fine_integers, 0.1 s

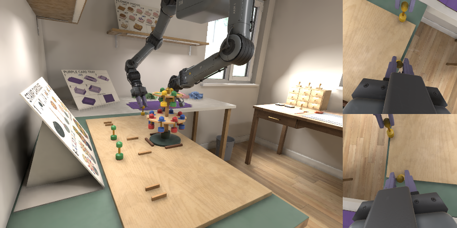R 200 -272 78, -12 51 -85, 97 25 1, 27. L 147 -117 77, 13 -51 -85, -97 -25 0, 20. Base. Camera 633 807 335, -50 -83 -25, -86 50 6
19950,-27204,7837,-16353,-21051,-4751,2710,14677,-11694,7746,21582,-16743,6222,2005,0,0,0

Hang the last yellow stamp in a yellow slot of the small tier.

19924,-27208,7855,-16350,-21049,-4748,0,14661,-11697,7749,21584,-16748,6215,0,1,4,0
